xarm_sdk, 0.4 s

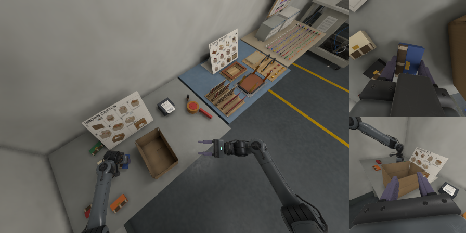R 389 -144 309, 8 98 -16, 94 -2 34, 50. L 348 360 65, 2 3 -100, -2 -100 -3, 58. Base. Head 0 63. Camera 223 0 1019, 45 0 -89, 0 -100 0
right.set_servo_cartesian([389.2, -143.6, 309.1, 115.8, -67.9, 151.4])
right.set_gripper_position(455)
left.set_servo_cartesian([348.4, 359.5, 65.2, -178.3, -1.0, -1.2])
left.set_gripper_position(520)
base.move(0.0, 0.0, 0.0)
head.move(-0.1, 63.1)

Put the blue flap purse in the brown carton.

right.set_servo_cartesian([389.3, -143.6, 309.2, 115.8, -67.9, 151.4])
left.set_servo_cartesian([361.7, 329.3, 166.4, -173.1, -7.0, -22.0])
left.set_gripper_position(486)
base.move(0.1, -0.2, 0.0)
